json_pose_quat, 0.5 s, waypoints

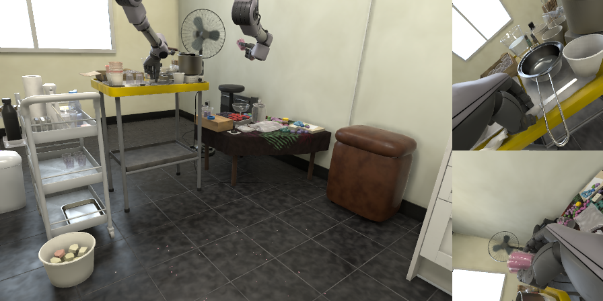R 439 -29 988, 26 93 24, 93 -18 -31, 33, tips 15 23 124, 23 71 125, 5 71 125, -12 43 55, -28 40 51. L 164 373 792, 0 0 -100, -50 -87 0, 11, tips 14 -31 124, 21 -57 125, 5 -56 125, -12 -42 56, -28 -40 51. Base. Camera -1211 -702 1009, 85 39 -34, 43 -90 4
{"right": {"position": [0.439, -0.029, 0.988], "rotation": [0.573, -0.545, -0.285, -0.542], "gripper": 0.033, "thumb": [0.015, 0.023, 0.124], "index": [0.023, 0.071, 0.125], "middle": [0.005, 0.071, 0.125], "ring": [-0.012, 0.043, 0.055], "little": [-0.028, 0.040, 0.051]}, "left": {"position": [0.164, 0.373, 0.792], "rotation": [0.001, 0.966, -0.257, -0.001], "gripper": 0.011, "thumb": [0.014, -0.031, 0.124], "index": [0.021, -0.057, 0.125], "middle": [0.005, -0.056, 0.125], "ring": [-0.012, -0.042, 0.056], "little": [-0.028, -0.040, 0.051]}, "base": [0.000, 0.000, 0.000]}

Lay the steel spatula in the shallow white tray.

{"right": {"position": [0.438, -0.028, 0.987], "rotation": [0.536, -0.560, -0.302, -0.555], "gripper": 0.018, "thumb": [0.019, 0.052, 0.114], "index": [0.022, 0.055, 0.120], "middle": [0.005, 0.056, 0.119]}, "left": {"position": [0.101, 0.311, 0.821], "rotation": [0.004, 0.930, -0.367, -0.002], "gripper": 0.000, "thumb": [0.016, -0.045, 0.120], "index": [0.021, -0.051, 0.123], "middle": [0.005, -0.048, 0.121], "ring": [-0.012, -0.041, 0.060], "little": [-0.028, -0.039, 0.054]}}
